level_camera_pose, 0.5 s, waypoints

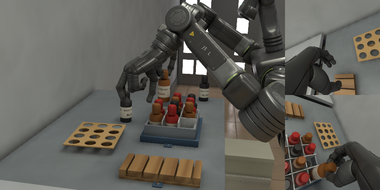R 79 257 1249, 0 100 1, -84 0 -55, 19, tips 16 28 124, 25 61 126, 6 62 126, -10 42 56, -22 42 51. L -6 260 925, 0 100 0, 97 0 23, 44, tips 15 -17 124, 23 -76 125, 6 -76 125, -10 -40 66, -22 -39 60. Base. Camera 1243, 1 26 97, 100 -2 0
R520564562500600501416500445019t500500500i500500500m500500500r500500500l500500500 L498565481500600500597500523044t500500500i500500500m500500500r500500500l500500500 B500500500

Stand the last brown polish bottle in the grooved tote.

R520570562500600500416500445005t502525491i497488496m499488494 L498565481500600500597500523043t500499500i501500500r500500499 B500499500
